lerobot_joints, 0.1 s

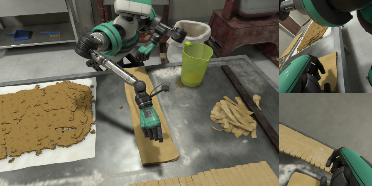R joints -16 126 16 78 58 -35 94, 717 -576 101, 45 -15 -88, 59 -69 42, 13, tips 17 27 107, 17 66 108, 7 43 74, -10 40 66, -22 39 59. L joints 87 18 -61 122 91 -76 -15, 322 -120 55, -2 -13 -99, 37 92 -13, 13, tips 18 -27 106, 18 -67 107, 6 -43 75, -10 -40 66, -22 -39 59. Torso joints 87. Camera 901 -980 783, -41 59 -70, 82 57 -1
{"right_j1.pos": -15.7, "right_j2.pos": 125.5, "right_j3.pos": 16.1, "right_j4.pos": 77.7, "right_j5.pos": 57.6, "right_j6.pos": -35.0, "right_j7.pos": 94.5, "right_grip.pos": 13, "right_thumb_x.pos": 17.3, "right_thumb_y.pos": 27.0, "right_thumb_z.pos": 106.7, "right_index_x.pos": 17.2, "right_index_y.pos": 66.4, "right_index_z.pos": 108.3, "right_middle_x.pos": 6.5, "right_middle_y.pos": 43.4, "right_middle_z.pos": 74.0, "right_ring_x.pos": -10.3, "right_ring_y.pos": 40.0, "right_ring_z.pos": 65.8, "right_little_x.pos": -21.8, "right_little_y.pos": 39.0, "right_little_z.pos": 59.3, "left_j1.pos": 87.4, "left_j2.pos": 17.6, "left_j3.pos": -60.6, "left_j4.pos": 121.8, "left_j5.pos": 90.9, "left_j6.pos": -76.2, "left_j7.pos": -15.0, "left_grip.pos": 14, "left_thumb_x.pos": 17.5, "left_thumb_y.pos": -26.9, "left_thumb_z.pos": 106.4, "left_index_x.pos": 17.8, "left_index_y.pos": -66.7, "left_index_z.pos": 107.5, "left_middle_x.pos": 5.8, "left_middle_y.pos": -43.0, "left_middle_z.pos": 74.6, "left_ring_x.pos": -9.9, "left_ring_y.pos": -40.3, "left_ring_z.pos": 65.8, "left_little_x.pos": -21.8, "left_little_y.pos": -39.4, "left_little_z.pos": 59.2, "t1.pos": 86.6}

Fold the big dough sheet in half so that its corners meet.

{"right_j1.pos": -15.7, "right_j2.pos": 125.5, "right_j3.pos": 16.1, "right_j4.pos": 77.7, "right_j5.pos": 57.8, "right_j6.pos": -35.0, "right_j7.pos": 94.4, "right_grip.pos": 14, "right_thumb_x.pos": 17.2, "right_thumb_y.pos": 26.8, "right_thumb_z.pos": 106.7, "right_index_x.pos": 17.5, "right_index_y.pos": 66.7, "right_index_z.pos": 107.9, "right_middle_x.pos": 5.7, "right_middle_y.pos": 44.1, "right_middle_z.pos": 74.2, "right_ring_x.pos": -10.3, "right_ring_y.pos": 39.9, "right_ring_z.pos": 65.8, "right_little_x.pos": -21.6, "right_little_y.pos": 38.9, "right_little_z.pos": 59.3, "left_j1.pos": 89.6, "left_j2.pos": 13.3, "left_j3.pos": -59.2, "left_j4.pos": 116.2, "left_j5.pos": 96.4, "left_j6.pos": -79.7, "left_j7.pos": -24.3, "left_grip.pos": 14, "left_thumb_x.pos": 17.5, "left_thumb_y.pos": -26.2, "left_thumb_z.pos": 106.8, "left_index_x.pos": 17.8, "left_index_y.pos": -66.5, "left_index_z.pos": 107.5, "left_middle_x.pos": 5.8, "left_middle_y.pos": -43.1, "left_middle_z.pos": 74.8, "left_ring_x.pos": -10.0, "left_ring_y.pos": -40.2, "left_ring_z.pos": 65.8, "left_little_x.pos": -21.3, "left_little_y.pos": -39.5, "left_little_z.pos": 58.9, "t1.pos": 86.5}
